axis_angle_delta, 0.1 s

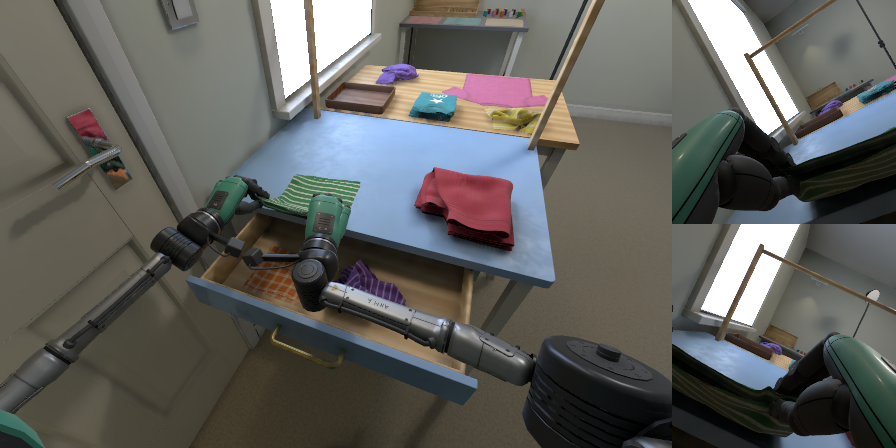R 598 183 856, 73 22 -64, 67 -6 74, 0, tips 15 41 125, 20 51 126, 4 49 126, -13 47 122, -28 49 110. L 618 328 855, 73 -20 -65, -66 1 -75, 0, tips 16 -40 125, 21 -53 126, 4 -49 126, -12 -47 122, -28 -49 109. Base. Head 14 36. Camera 150 22 1276, 69 20 -69, 24 -97 -4

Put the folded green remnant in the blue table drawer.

right position: -0.5 0.1 1.1; rotation: -0.40 -0.81 0.42 0.1; thumb: 0.2 2.2 -1.0; index: -0.1 -1.4 -0.6; middle: 0.1 -0.7 -0.3; ring: 0.0 0.0 0.0; little: 0.0 0.1 0.0
left position: -0.5 0.1 1.1; rotation: -0.35 0.15 -0.92 0.1; thumb: 0.2 -2.4 -1.0; index: -0.1 1.5 -0.6; middle: 0.1 0.7 -0.4; ring: 0.0 0.0 0.0; little: 0.0 0.0 0.0
base: 0.0 0.0 0.0
